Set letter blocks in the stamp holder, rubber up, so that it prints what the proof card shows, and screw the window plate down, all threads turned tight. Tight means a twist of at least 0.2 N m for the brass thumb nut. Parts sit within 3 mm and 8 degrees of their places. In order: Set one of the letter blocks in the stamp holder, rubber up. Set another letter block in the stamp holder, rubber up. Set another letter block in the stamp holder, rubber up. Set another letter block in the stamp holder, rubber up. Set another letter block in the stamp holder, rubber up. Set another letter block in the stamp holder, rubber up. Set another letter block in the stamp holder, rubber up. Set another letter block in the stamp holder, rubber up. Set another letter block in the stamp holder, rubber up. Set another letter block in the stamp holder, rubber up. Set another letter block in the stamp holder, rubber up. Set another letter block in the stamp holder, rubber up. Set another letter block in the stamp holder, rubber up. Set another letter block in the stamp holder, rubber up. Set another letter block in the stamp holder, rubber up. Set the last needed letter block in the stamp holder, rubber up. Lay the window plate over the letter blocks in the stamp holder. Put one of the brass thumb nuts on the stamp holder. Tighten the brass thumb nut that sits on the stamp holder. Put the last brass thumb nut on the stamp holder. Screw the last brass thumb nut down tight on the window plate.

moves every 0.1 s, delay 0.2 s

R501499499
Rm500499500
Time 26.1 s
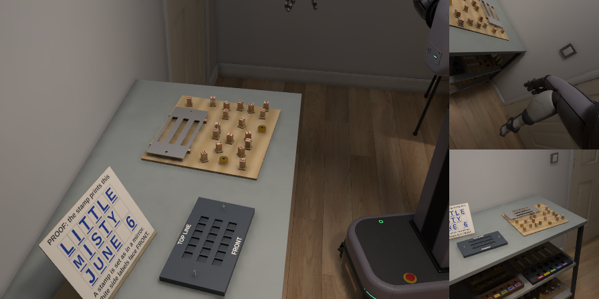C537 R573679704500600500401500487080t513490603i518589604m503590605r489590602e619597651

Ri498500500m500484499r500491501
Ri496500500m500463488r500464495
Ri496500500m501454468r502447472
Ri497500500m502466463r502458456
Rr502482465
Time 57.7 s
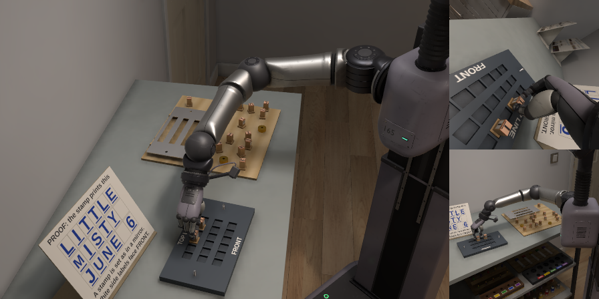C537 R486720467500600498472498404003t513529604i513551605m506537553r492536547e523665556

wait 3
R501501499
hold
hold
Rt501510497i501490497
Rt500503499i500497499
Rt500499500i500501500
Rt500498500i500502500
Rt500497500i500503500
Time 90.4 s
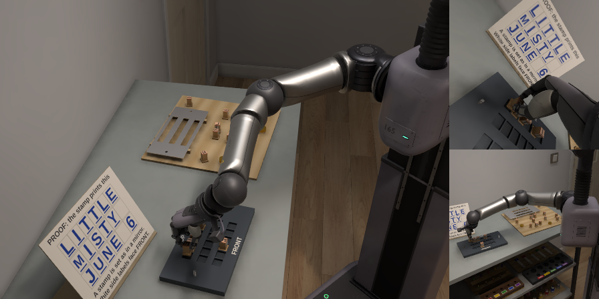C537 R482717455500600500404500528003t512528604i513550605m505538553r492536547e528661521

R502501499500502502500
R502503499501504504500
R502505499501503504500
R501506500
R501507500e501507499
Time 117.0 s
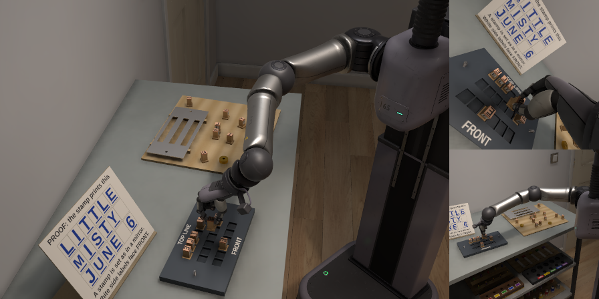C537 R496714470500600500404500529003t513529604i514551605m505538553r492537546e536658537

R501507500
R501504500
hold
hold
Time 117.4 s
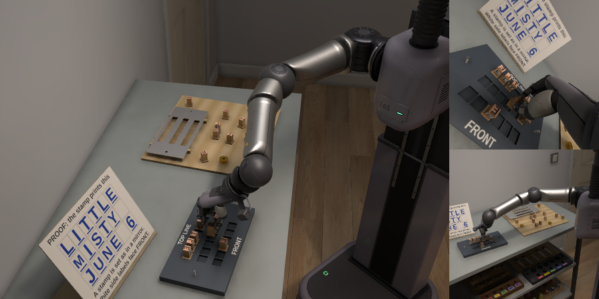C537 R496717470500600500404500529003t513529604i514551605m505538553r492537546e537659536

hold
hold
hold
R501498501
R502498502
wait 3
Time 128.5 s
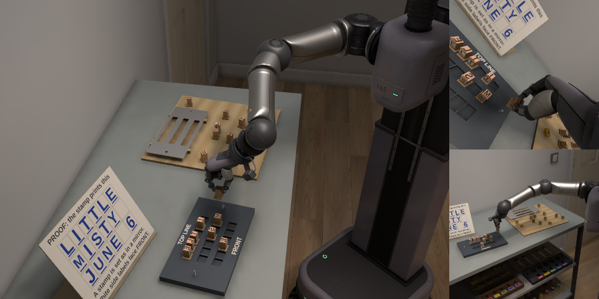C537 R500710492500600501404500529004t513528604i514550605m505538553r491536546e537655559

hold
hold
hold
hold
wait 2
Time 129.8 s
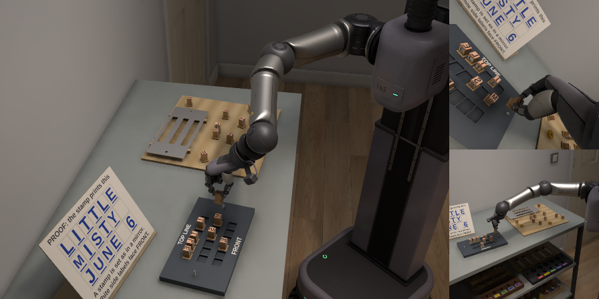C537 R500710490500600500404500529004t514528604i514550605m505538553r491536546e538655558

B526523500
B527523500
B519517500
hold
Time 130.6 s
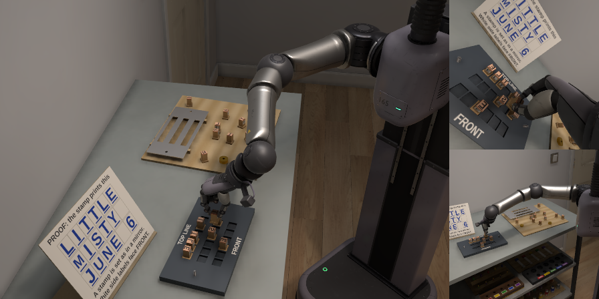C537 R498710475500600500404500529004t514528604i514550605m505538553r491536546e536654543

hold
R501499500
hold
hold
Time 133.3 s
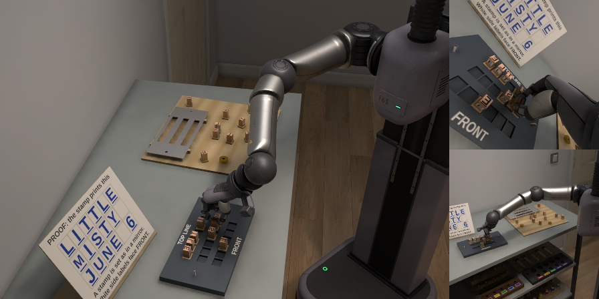C537 R498718475497600501405497532003t513528604i514550605m505538553r491536546e537659540

R501504500
R501502500
hold
R501500500
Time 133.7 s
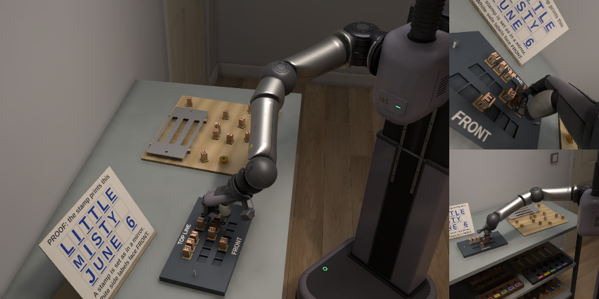C537 R498721476497600501405497532003t513528604i514550605m505538553r491536546e538660540

hold
hold
Rt502510497i501491497
Rt500503499i500497499
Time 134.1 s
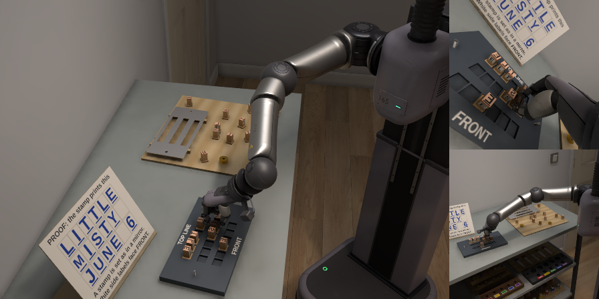C537 R498721475497600501405497532004t513528604i514551605m505538553r491536546e538660540

Rt500499500i500501500
Rt500498500i500502500
Rt500497500i500503500
Rt500497500
Rt500498500i500502500m500500501r500500501
Rm500499504r500499504
R501497501t500499500i499501500m500500505
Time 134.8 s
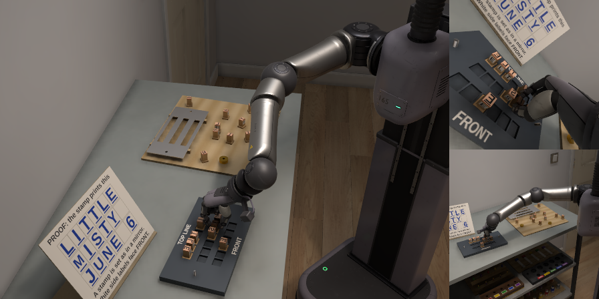C537 R498721475497600501405497532009t513524604i513554605m505538553r491536546e538660540

R501486502500501500500i499501500m500500505r501499505
R501475507500502500500m500501503r501499505e493491509
R499473526500506500500m500500502
R497480549500510500500m500500502r500500503
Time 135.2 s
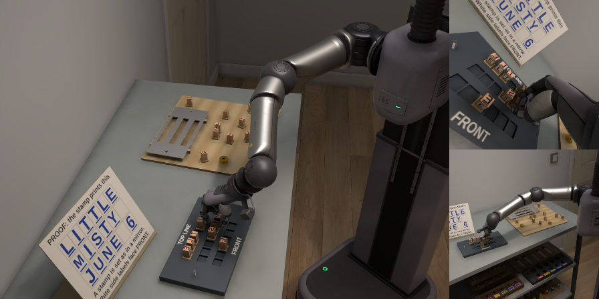C537 R498719476497600501406497533010t513523604i513556605m505537558r492534552e538659540

R497489567500512499500
R500495574500512499500m500500502r500500501e477494564
R504498576500511499500
R508499575500510499500
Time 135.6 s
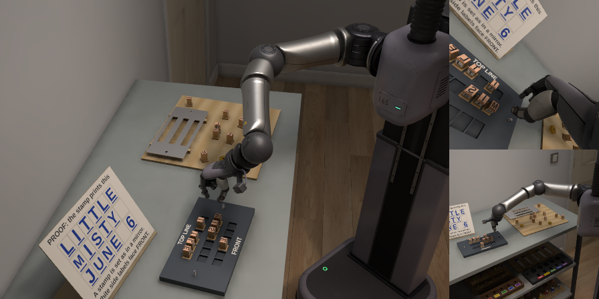C537 R497712497498600501411497545011t513523604i513556605m505537561r492534555e529654559

R512500575500508499500m500499501
R515500575500507499500e501500570
R518500574500506499500e508502571
R520500574500505499500e514503571
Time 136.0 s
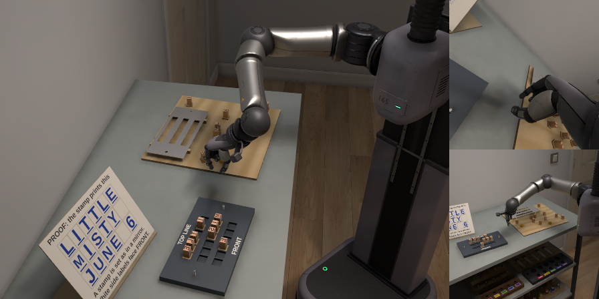C537 R500712523498600500416498554010t513523604i513556605m506537562r492534556e526653584

R523500572500504499500e521503570
R524500570500503499500
R524499563
R521499555
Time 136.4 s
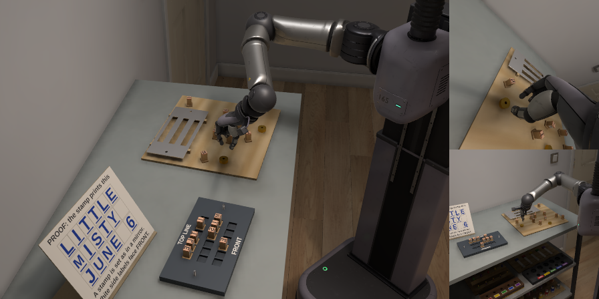C537 R507712550499600500419499558010t513523604i513556605m506536562r492534556e533654610

R517500541501501499500
R512500528
R506500515
hold
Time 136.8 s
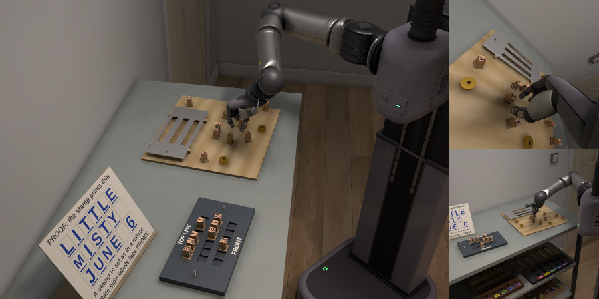C537 R513712565500600500419500559010t513523604i513556605m506536562r492534556e542655624

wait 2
R501499499
hold
B497497500
B487489500
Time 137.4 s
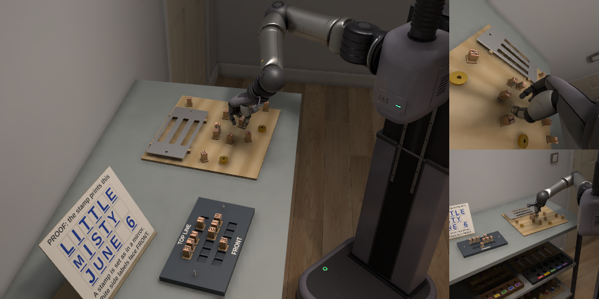C537 R514712568500600500420500559010t513523604i513556605m506536562r492534556e545655627

B475480500
B468474500
B468473500
B475479500
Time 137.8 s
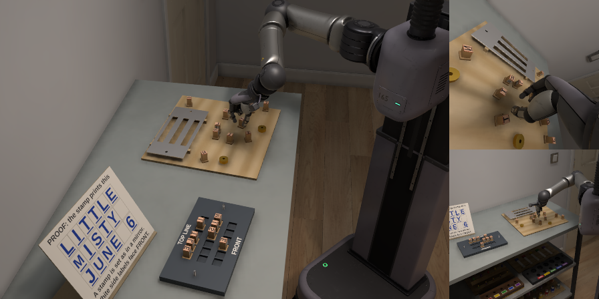C537 R516713576500600501420500559010t513523604i513556605m506536562r492534556e548655639

R499500495500500500500 B488490500
hold
R499500493
hold
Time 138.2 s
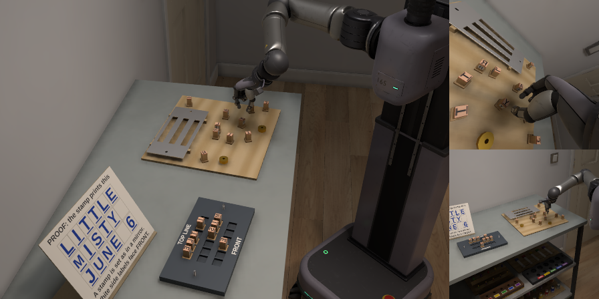C537 R518712590500600499420500560010t513523604i513556605m506536562r492534556e549655648

hold
hold
R501499500
hold
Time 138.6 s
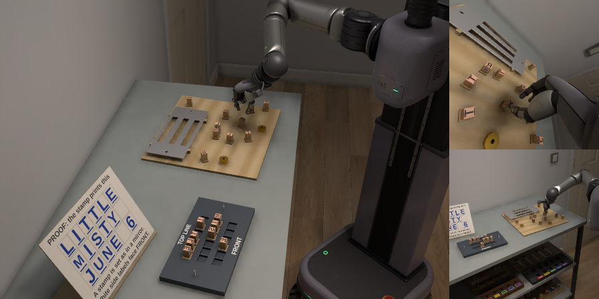C537 R518712588500600500420500560010t513523604i513556605m506536562r492534556e549655648

hold
hold
hold
R500501498
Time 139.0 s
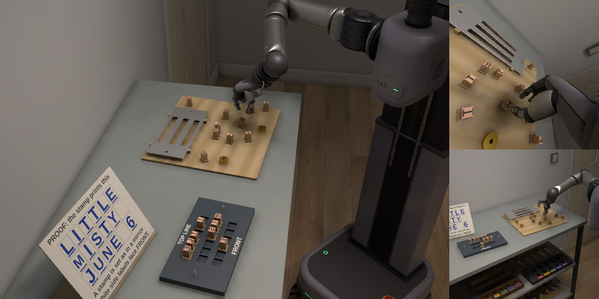C537 R518712588500600500420500560010t513523604i513556605m506536562r492534556e549655648

R499504497
R499509497
R499513498
R499516498
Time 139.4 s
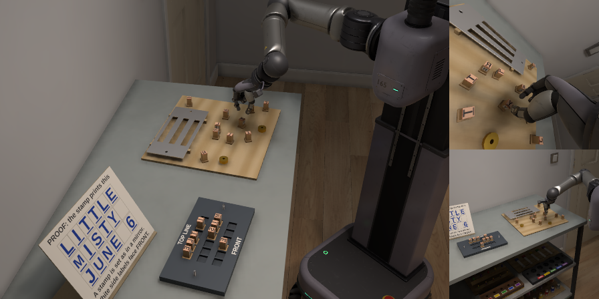C537 R518713588500600500420500560010t513523604i513556605m506536562r492534556e549655647

R500518499
R501515499
R501510499
R501505499
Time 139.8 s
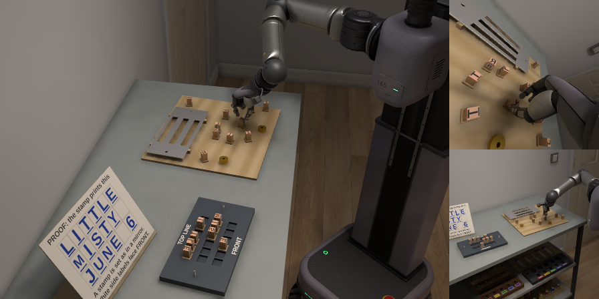C537 R517719587500600500420500560010t513523604i513556605m506536562r492534556e547656645

hold
hold
hold
hold
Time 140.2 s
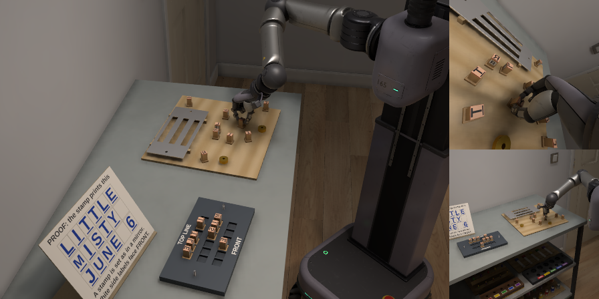C537 R517722587500600500420500560010t513523604i513556605m506536562r492534556e547656645

hold
R500500499
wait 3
R501499499t500503501i500496500
Ri500495500
Rt500504500i501495500
Rt500506500i501495500
Rt500502500i500497500
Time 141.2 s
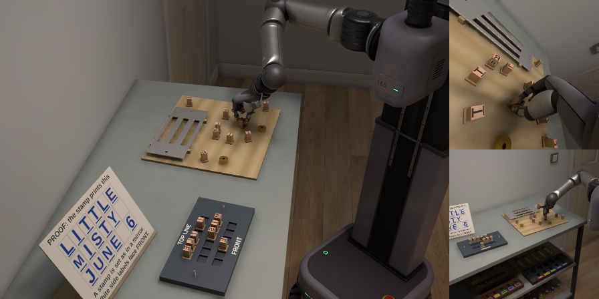C537 R517721587500600500420500560006t513526605i513552606m506536562r492534556e546656645

Rt500506498i500494498r500500499
Rt501511496i502489496m500500498r500500497
Rt502515494i503486494m500500497
R500497499i502487495r500500498
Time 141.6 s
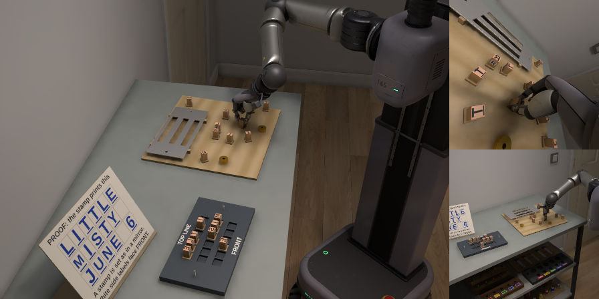C537 R517721587500600500420500560004t513527605i513551606m506536562r492534555e546656645

R501487499i502486495m500500497r500500498
R500475496500499500500r500500498
R497469481500496500500t501514496m500500497r500500498
R492470462500492500500
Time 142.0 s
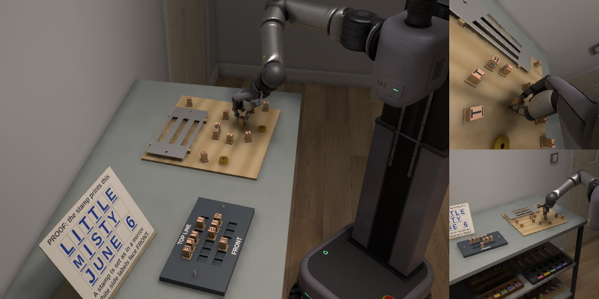C537 R517719587500600500420500559003t513528604i514550605m506537558r492534552e547656645

R488480443501489500500m500500497r500500498
R486490432501487500500
R486497427500486500500e470495440
R486499427499486500500t502514495m500501498r500501498
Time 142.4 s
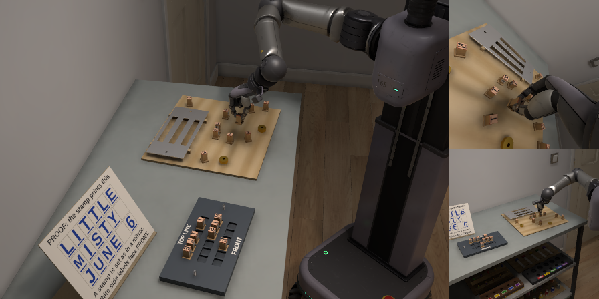C537 R513710570500600501413500549003t512528604i514550605m506537555r492534549e538652632

R488500433499487500500
R489499442500488501500
R492499456500491501500
R495499469499493501500r499501499
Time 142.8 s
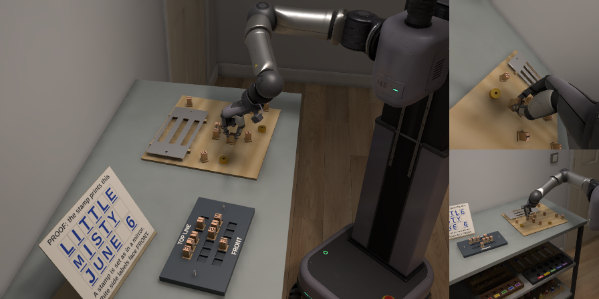C537 R508710545500600501406500535003t513528604i514550606m506538553r492535547e531651612

R498499483
hold
hold
hold
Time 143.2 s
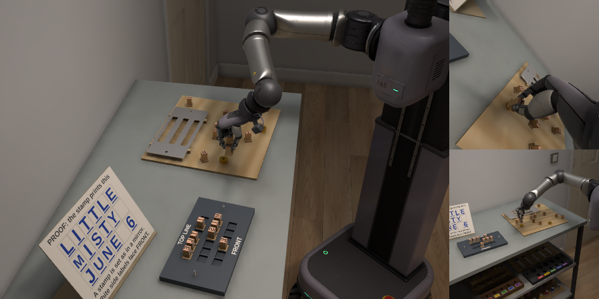C537 R506710537500600500404500529003t513528604i514550606m506538553r491536547e530651605

Rt503514495
hold
hold
hold
hold
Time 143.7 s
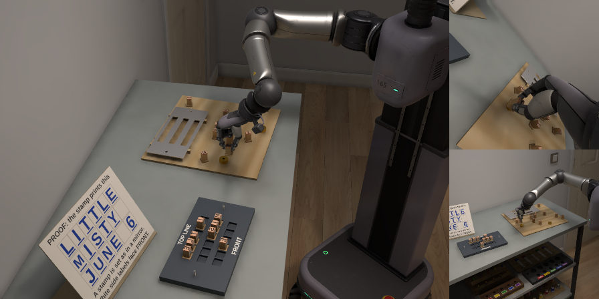C537 R506710537500600500404500529003t514528604i514550606m506538553r491536547e530651605

B502502500
B508507500
R501500499 B517514500
B525521500
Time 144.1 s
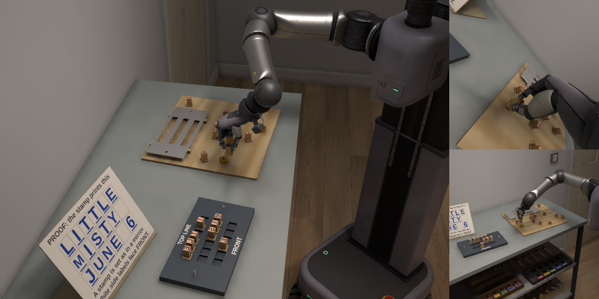C537 R506710537500600500404500529003t514528604i514550606m506538553r491536547e530651605

B533527499
B539532499
B544537500
B547540500
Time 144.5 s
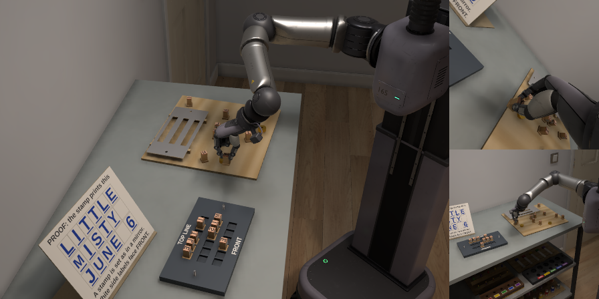C537 R504710522500600500404500529003t514528604i514550606m506538553r491536547e526651586

B550541499
B550541499
B549541500
B546539500
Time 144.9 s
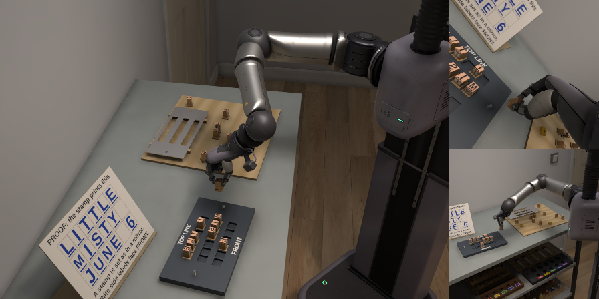C537 R499710494500600500404500529003t514528604i514550606m506538553r491536547e521651559

B542535500
B537530500
R501498502500500500500 B530525499
B522518499
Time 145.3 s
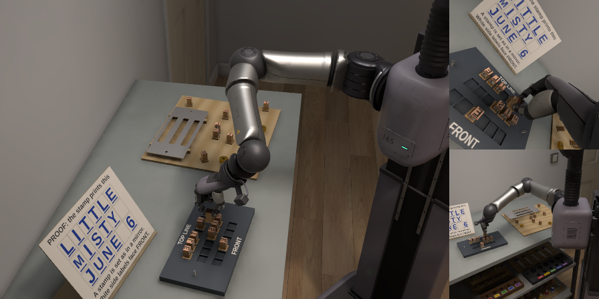C537 R494710468500600500404500529003t514528604i514550606m506538553r491536547e517651534

B513511500
B505505500
hold
Rt503513496i502485494
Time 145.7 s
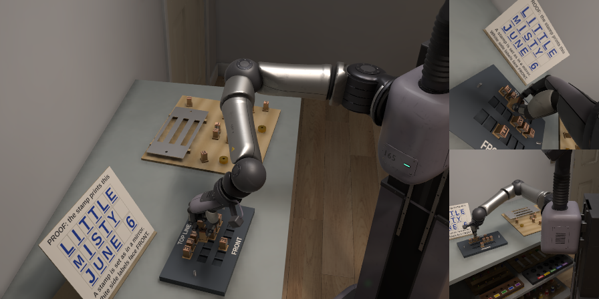C537 R492710458500600500404500529003t514528604i514550606m506538553r491536547e516651527

hold
hold
hold
hold
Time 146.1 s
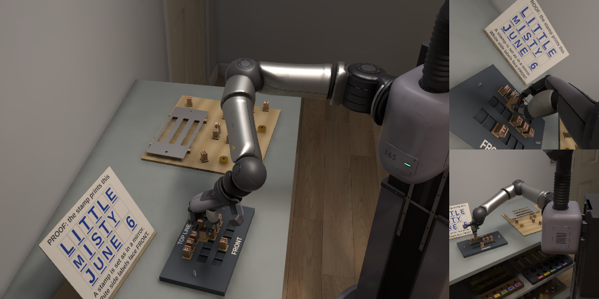C537 R492710459500600500404500529003t515528604i515550605m506538553r491536547e516651526

hold
R503500500
R504503500t500514495
R504508500
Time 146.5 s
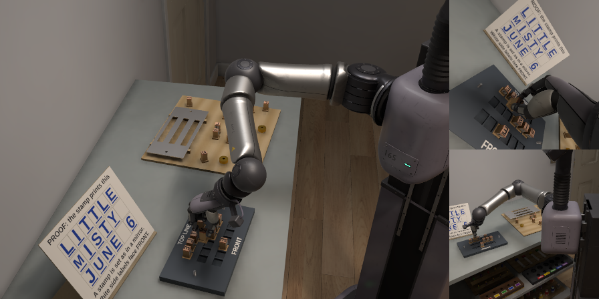C537 R492710458500600500404500529003t515528605i515550605m506538553r491536547e516651526

R503512500
R502514499
R502513499
R501510499
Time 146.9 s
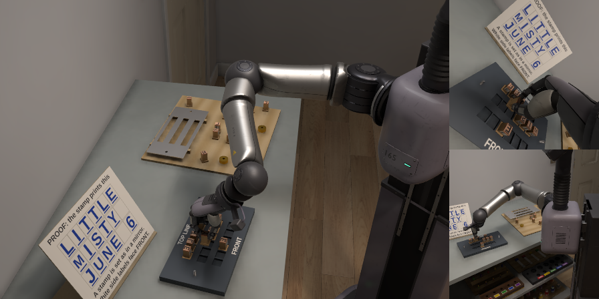C537 R493713458500600500404500529003t514528604i515550605m506538553r491536547e516651526

R501507500
hold
R501501500
R501500500
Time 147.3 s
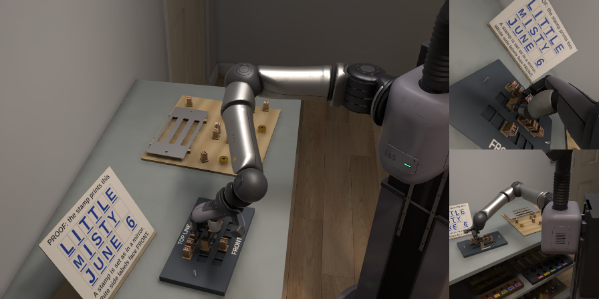C537 R493717458500600500404500529003t514528604i515550605m506538553r491536547e516653525

hold
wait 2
R501501499502500501500
R502503498504501502500
R502506498
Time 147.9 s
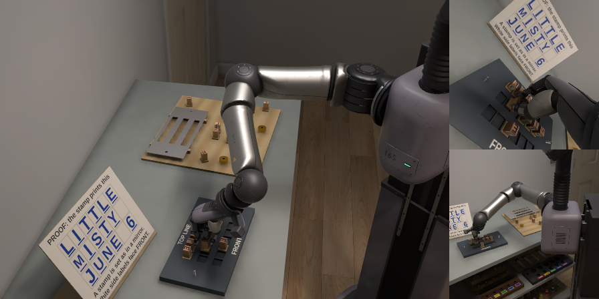C537 R493717458500600500404500529003t514528604i515550605m506538553r491536547e516653525

R501507498
R501507499
R501506500
R501505500
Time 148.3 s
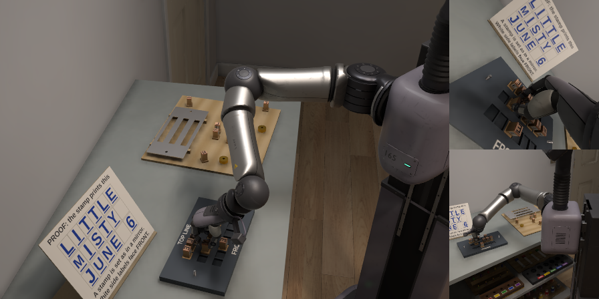C537 R493719458498600503405497530003t514528604i515550605m506538553r491536547e515654522

hold
hold
hold
Rt501507498i500492497
